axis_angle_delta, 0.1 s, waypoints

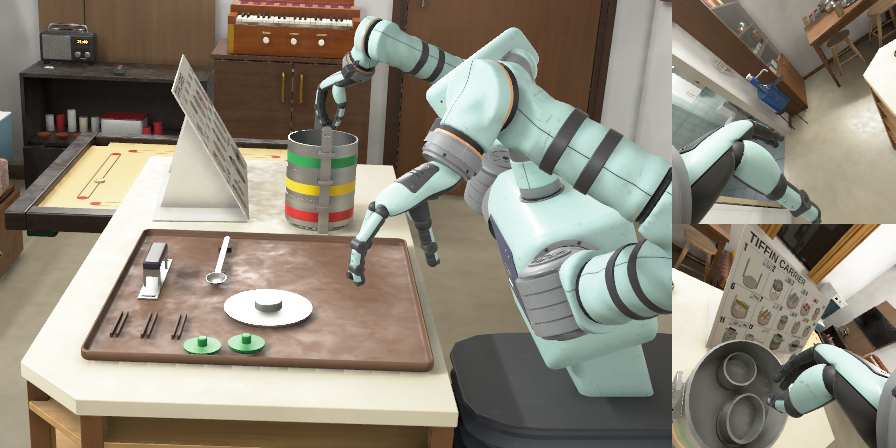R 434 -508 204, 1 -1 -100, 71 -71 1, 13, tips 13 27 104, 20 52 105, 5 52 105. L 386 429 268, 0 0 -100, -87 -50 0, 81, tips 13 10 103, 18 -89 104, 3 -90 105. Base. Camera 487 1382 640, -4 -94 -33, -100 2 5

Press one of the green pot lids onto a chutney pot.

right position: 0.0 2.4 3.1; rotation: -0.78 -0.54 -0.31 1.1; gripper: 2.6; thumb: 0.0 -0.6 0.0; index: 0.0 0.6 0.0; middle: 0.0 0.6 0.0
left position: 0.0 0.0 0.0; rotation: -0.42 0.06 -0.91 0.7
base: 0.0 0.1 0.0
